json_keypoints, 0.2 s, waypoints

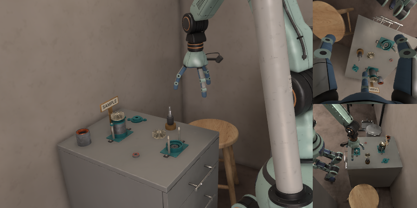R 399 -116 211, -1 0 -100, 0 100 0, 142, tips 0 -82 147, 71 41 147, -71 41 147. Base. Camera -290 747 624, 67 -63 -40, -70 -71 -6
{"arm": {"points": [399.7, -116.9, 330.6, 398.8, -197.5, 210.3, 398.8, -35.4, 210.8], "thumb": [0.0, -81.8, 146.7], "index": [70.7, 40.8, 146.7], "middle": [-70.7, 40.8, 146.7]}, "base": [0.0, 0.0, 0.000]}

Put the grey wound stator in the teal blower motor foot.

{"arm": {"points": [399.6, -117.0, 312.1, 398.6, -197.6, 191.8, 398.8, -35.5, 192.4]}, "base": [-0.2, -0.2, 0.000]}
